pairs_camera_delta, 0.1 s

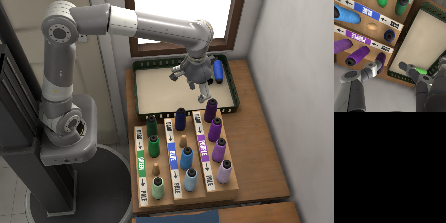R 109 -76 1267, 7 56 82, -44 -73 53, 46, tips 0 -36 176, 30 124 158, 0 33 179, -30 120 161. Base. Camera 1243, 1 -57 -82

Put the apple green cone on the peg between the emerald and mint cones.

position x=+10 y=-50 z=+35 rotation rx=+0.1 ry=-5.9 rz=-9.3 grip=-1 thumb thumb_x=+0 thumb_y=+0 thumb_z=+0 index index_x=+0 index_y=+0 index_z=+0 middle middle_x=+0 middle_y=+1 middle_z=+0 ring ring_x=+0 ring_y=+5 ring_z=-4 | base forward=+0 left=+0 turn_left=+0.0
